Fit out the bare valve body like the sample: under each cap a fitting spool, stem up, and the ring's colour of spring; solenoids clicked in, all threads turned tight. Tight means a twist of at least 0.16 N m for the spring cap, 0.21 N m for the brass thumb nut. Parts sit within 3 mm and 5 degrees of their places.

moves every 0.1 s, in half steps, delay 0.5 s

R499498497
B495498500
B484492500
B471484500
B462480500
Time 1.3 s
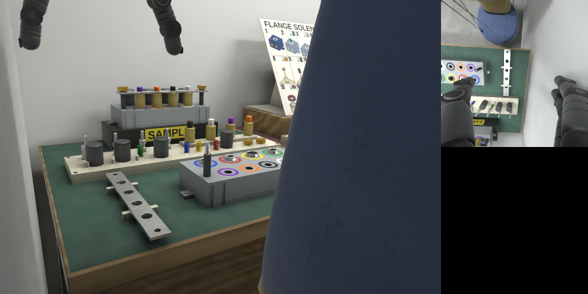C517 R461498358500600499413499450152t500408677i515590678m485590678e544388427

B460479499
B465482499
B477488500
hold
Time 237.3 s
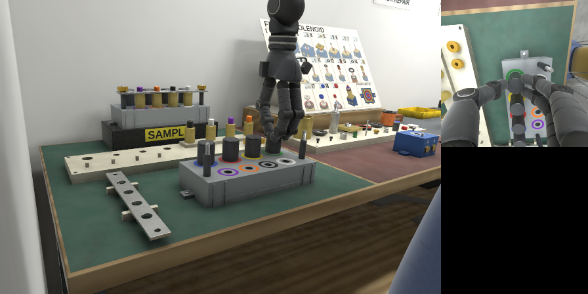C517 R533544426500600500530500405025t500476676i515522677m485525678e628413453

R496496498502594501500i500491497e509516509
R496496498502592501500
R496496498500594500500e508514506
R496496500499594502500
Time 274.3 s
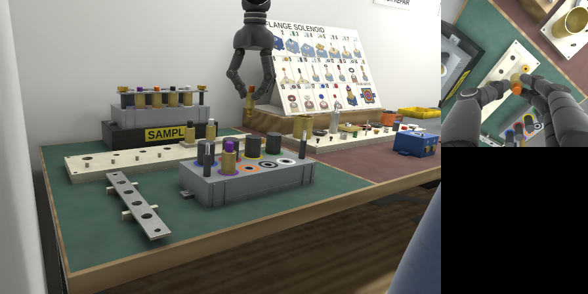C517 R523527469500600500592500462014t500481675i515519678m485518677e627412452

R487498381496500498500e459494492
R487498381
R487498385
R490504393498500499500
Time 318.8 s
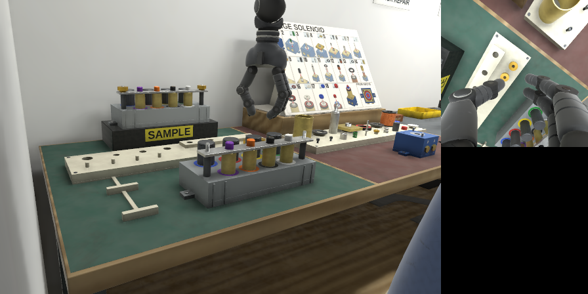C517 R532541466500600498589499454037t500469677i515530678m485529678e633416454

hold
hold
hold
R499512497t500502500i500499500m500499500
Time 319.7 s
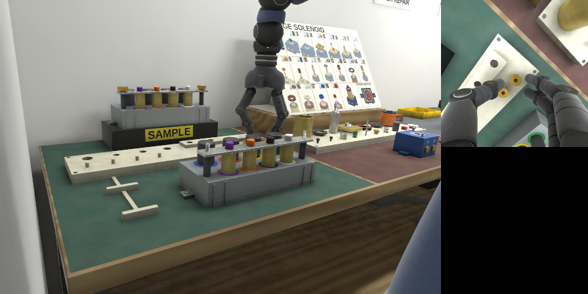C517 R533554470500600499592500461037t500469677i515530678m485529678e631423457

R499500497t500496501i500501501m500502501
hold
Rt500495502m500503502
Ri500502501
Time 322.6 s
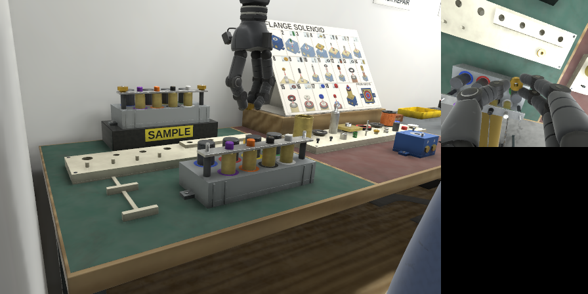C517 R517529434501600501566499575015t500481676i515519678m485518678e616397442

R459506400498432499500
R467514420497452501500
R481520454497474501500e464508491
R491522482499492502500
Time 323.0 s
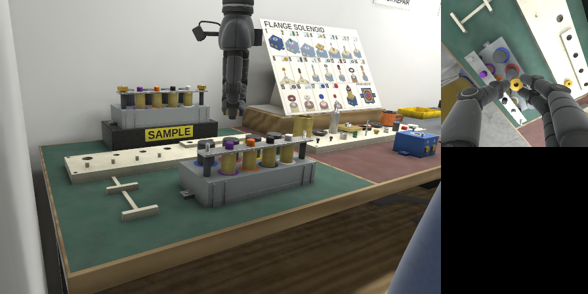C517 R506529408500600502501498600015t500481676i515519678m485518678e599390433

R498512495
hold
R499498497
hold
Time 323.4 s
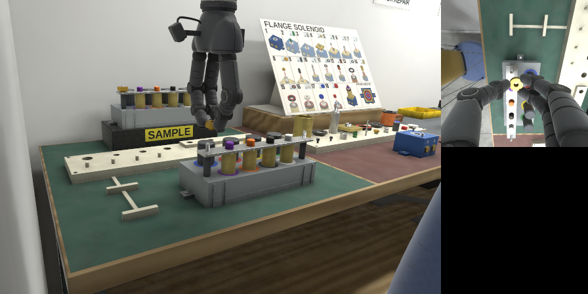C517 R496531387500600502451498587015t500481676i515519678m485518678e582387425

hold
hold
hold
R499500497
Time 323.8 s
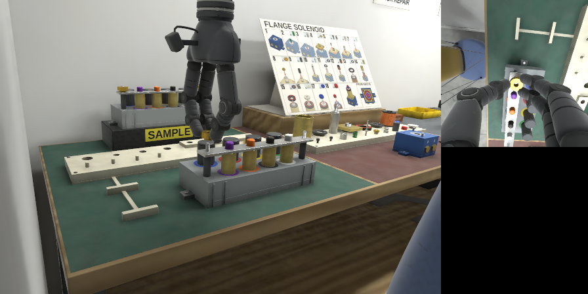C517 R495534385499600501447498585015t500481676i515519678m485518678e580388424

R499502497498500499500
R497506496
R497508496
R500508496
R500506496
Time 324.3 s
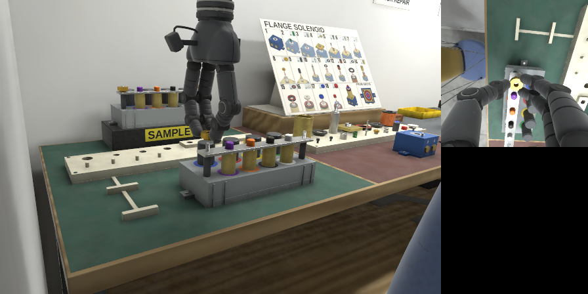C517 R495534385499600501448498585015t500481676i515519678m485518678e580388424

R499506497
R499506497
R499506497
R499506497
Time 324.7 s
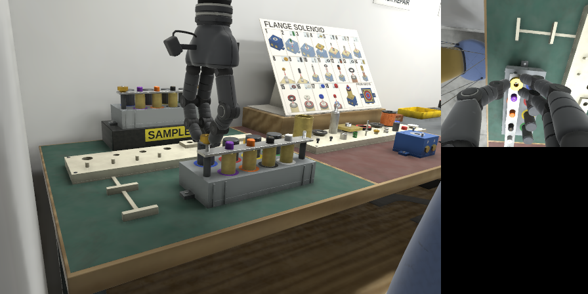C517 R495536384499600500448500585015t500481676i515519678m485518678e579390425

R499504497
R499498497
hold
hold
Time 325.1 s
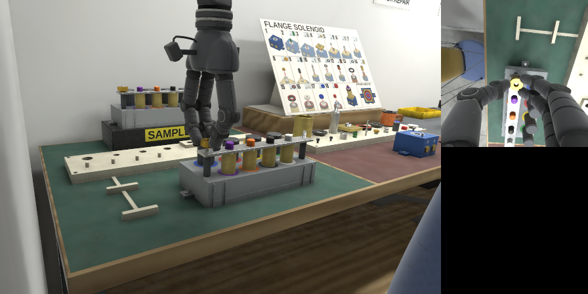C517 R495538384499600500448500585015t500481676i515519678m485518678e578391426

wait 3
R499498497500504500500i500490496
R499498497500522500500
R498498495500544500500
R497498496500568500500
R497498496500586500500e500522518
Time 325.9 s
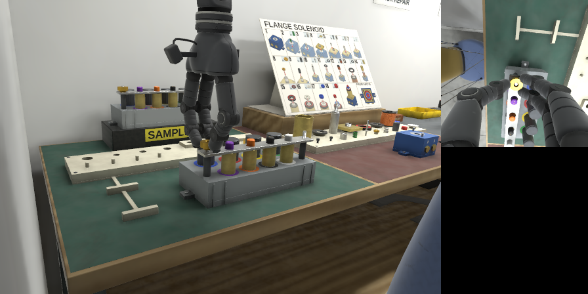C517 R495538384499600500448499585015t500481676i515519678m485517678e577391426

R497498496500592500500
R496498495500594500500
R497498496500594500500e498522517
R497498496500592500500
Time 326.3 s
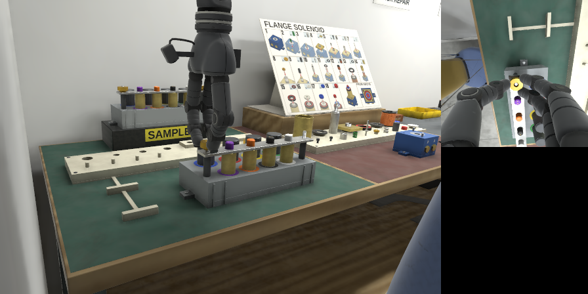C517 R495538384499600500470499595015t500481676i515519678m485517678e577393427

R497498496500594500500
R496498498500594500500e498524517
R498498499500594500500
R498498499500594500500
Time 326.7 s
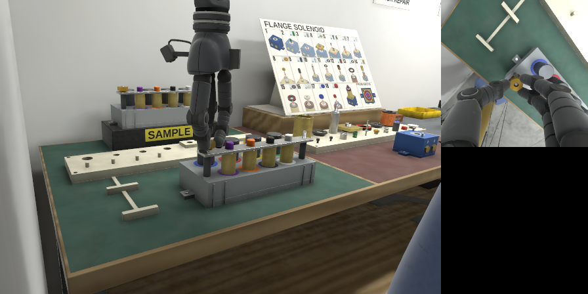C517 R494538384500600500539500592015t500481676i515519678m485517678e577398431

R498496499501594498500e501524516
R498498499501594498500
R498498499500594500500e502524517
R500496500500594500500
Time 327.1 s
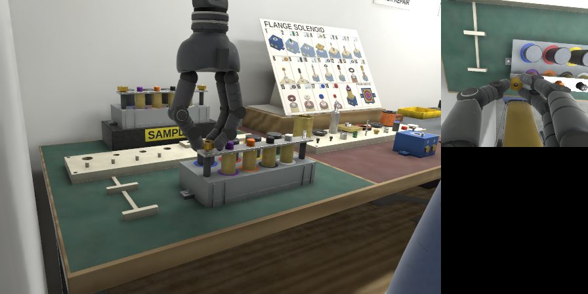C517 R494538385500600500590500543015t500481676i515519678m485517678e577402435

R501496498500594500500
R501498498500594500500e505524516
R501496498500592500500
R501496498501592498500
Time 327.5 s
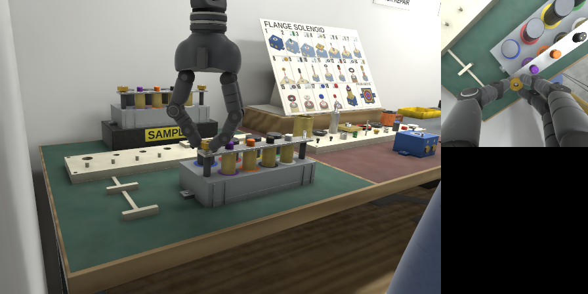C517 R494539385501600499596499472015t500481676i515519678m485517678e577408438

R501498498499594497500e503524515
R502496496500594500500
R504496497500594500500e508522515
R502498496500594500500
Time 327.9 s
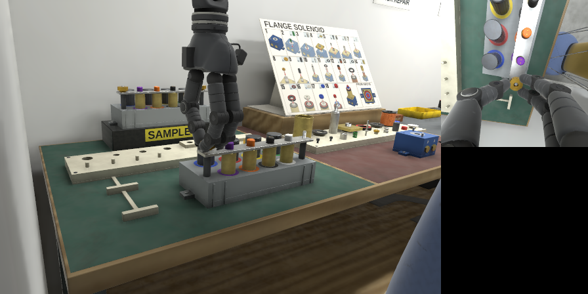C517 R494539386500600499554499416015t500480676i515519678m485517678e578413442

R502496496500594500500e505518512
R502496496498592499500
R503496495498594499500
R501496494500594500500e500520509
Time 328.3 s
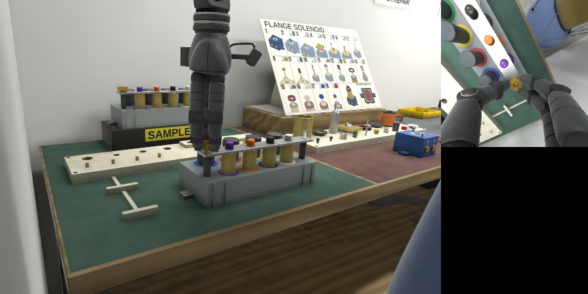C517 R495539386500600498485498401015t500480676i515518678m485517678e579418445

R501496494500594500500
R501496494500594500500e499516506
R498496495500594500500
R498496495500584500500
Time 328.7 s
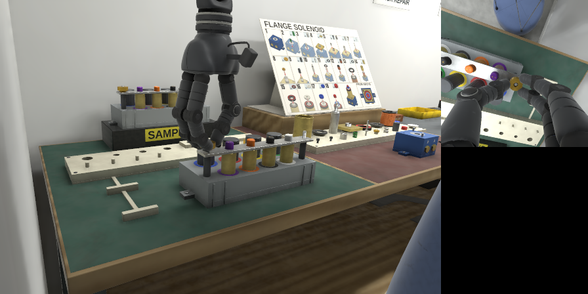C517 R495539386499600498423498437015t500480676i515518678m485517678e580422447

R498496495498550499500
hold
R499496497500502500500
hold
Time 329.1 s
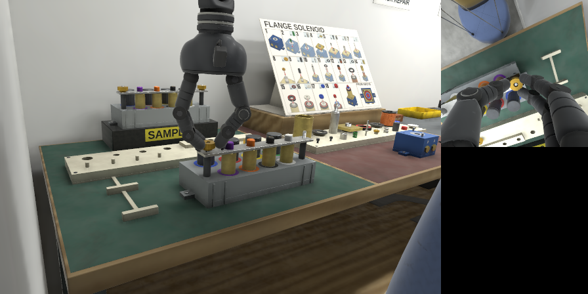C517 R496539385498600499400498504015t500480676i515518678m485517678e579426449

hold
Rt500508497i500494498m500495498e505486496
R500494496500496500500t500502499i500498499m500499499e506466488
R499492497500476500500t500499500i500501500m500501500e507456481
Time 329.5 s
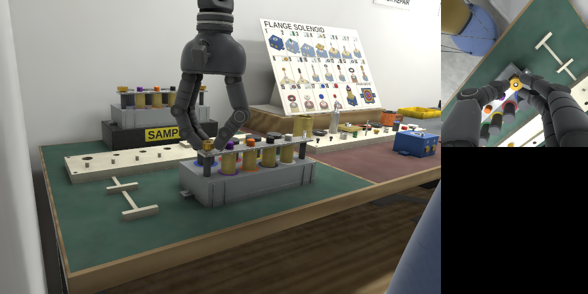C517 R496539385499600499406499535015t500480676i515518678m485517678e579428450

R499492497500452500500t500498500i500502500m500502500e508468488
R499494497500428500500t500497500i500503500m500503500e507482495
R500498500500412500500t500497500i500503500m500503500
R500498500500406500500e504486493
R498498499502406501500
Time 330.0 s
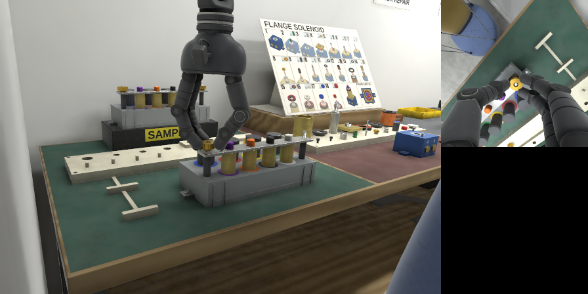C517 R496539385499600499406499533016t500480677i515519678m485517678e579424448

R499498497502406501500m500502500e500484491
R499498497500406500500
R498498499500406500500e499482488
R496498498502406501500
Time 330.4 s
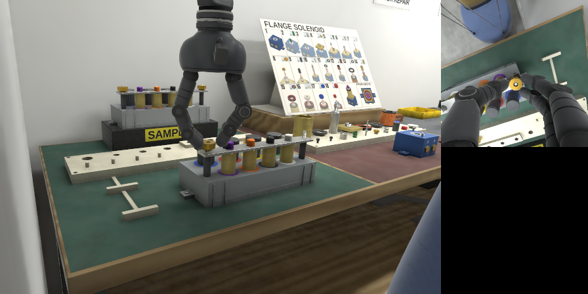C517 R495538385499600499402499483022t500477677i515522678m485521678e580418446

R497498496502406501500
R497498496502408501500
R496498498500412500500e499498497
R496498498500412500500
